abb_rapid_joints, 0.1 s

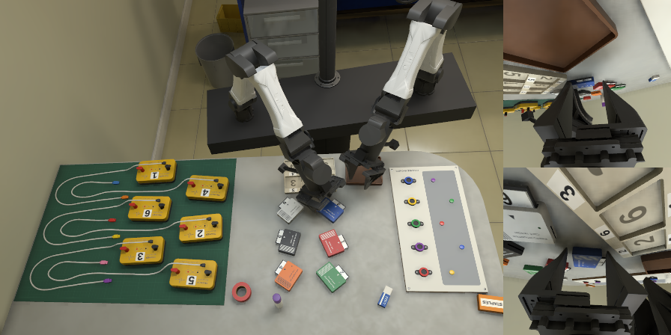R joints 29 22 121 6 84 -10, 406 -93 816, 40 35 -85, -66 76 0, 66. L joints 41 13 129 -6 87 -10, 372 29 851, 48 -49 -73, 76 64 8, 52. Camera 959 -162 1946, -53 -10 -84, 6 99 -15
T_ROB_R: MoveAbsJ [29.3,21.5,121.1,6.1,83.6,-9.9], vmax, fine, tool0;
T_ROB_R: g_MoveTo 66.0;
T_ROB_L: MoveAbsJ [40.8,13.3,129.1,-5.5,86.8,-9.8], vmax, fine, tool0;
T_ROB_L: g_MoveTo 52.0;

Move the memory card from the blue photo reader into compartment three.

T_ROB_R: MoveAbsJ [29.2,22.0,121.2,5.4,83.6,-9.9], vmax, fine, tool0;
